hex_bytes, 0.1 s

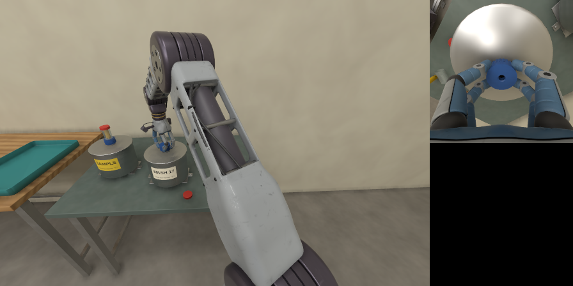R -249 416 660, 0 100 1, -76 0 65, 31, tips 19 -22 146, 18 25 146, -18 24 146, -18 -24 146. Base. Head -42 31. Camera 613, 0 52 86, 100 0 0

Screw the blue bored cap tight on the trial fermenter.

80080080080E803A7ADE9800800800800800800800800800800800800800800800800800
